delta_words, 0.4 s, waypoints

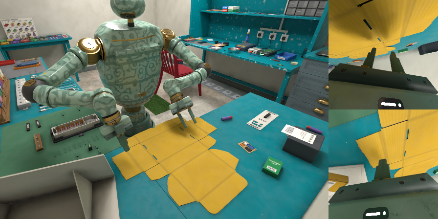R -155 509 527, 32 92 -21, 79 -14 60, 0. L 121 517 700, 42 63 -65, 90 -35 24, 40. Base. Camera 578, 0 53 85, 100 1 0

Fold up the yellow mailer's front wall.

R left 38 up 7 away 66 tipaway 13 ccw 2 tipleft 2 open 1 L left 70 down 3 away 22 tipnear 1 cw 19 tipright 19 B500500500
